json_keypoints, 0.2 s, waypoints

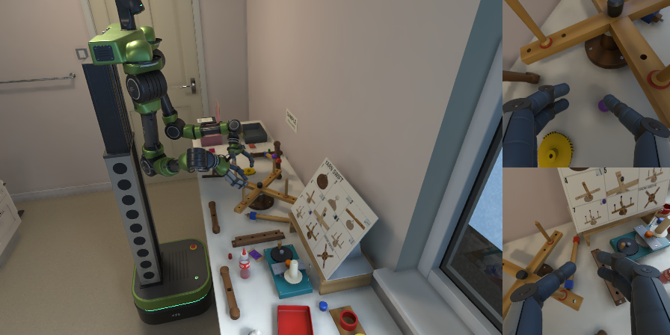R 417 -416 272, 73 -23 -64, -31 -95 -1, 27, tips 0 -22 145, 12 22 147, -12 22 146. L 508 -46 109, 41 -51 -76, -90 -36 -24, 45, tips 0 32 145, 12 -30 146, -12 -31 146. Base. Camera 206 -1499 996, 19 84 -51, 97 -23 -2
{"right": {"points": [329.7, -388.2, 348.8, 424.7, -393.8, 272.0, 410.0, -438.7, 271.7], "thumb": [0.0, -22.3, 145.0], "index": [11.5, 22.0, 146.9], "middle": [-11.5, 22.2, 146.4]}, "left": {"points": [458.6, 15.7, 199.4, 478.4, -57.7, 100.9, 536.9, -34.0, 116.6], "thumb": [0.0, 31.6, 145.5], "index": [11.5, -30.4, 146.1], "middle": [-11.5, -30.7, 146.4]}, "base": [0.0, 0.0, 0.000]}

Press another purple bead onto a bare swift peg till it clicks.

{"right": {"points": [329.9, -388.3, 348.6, 424.9, -394.0, 271.8, 410.2, -438.7, 271.5], "thumb": [0.0, -22.4, 144.9], "index": [11.5, 22.3, 147.0], "middle": [-11.5, 22.1, 146.6]}, "left": {"points": [438.5, 31.0, 161.3, 448.6, -48.3, 66.0, 509.9, -30.0, 79.8], "thumb": [0.0, 31.8, 145.5], "index": [11.5, -30.5, 146.1], "middle": [-11.5, -31.0, 146.4]}}
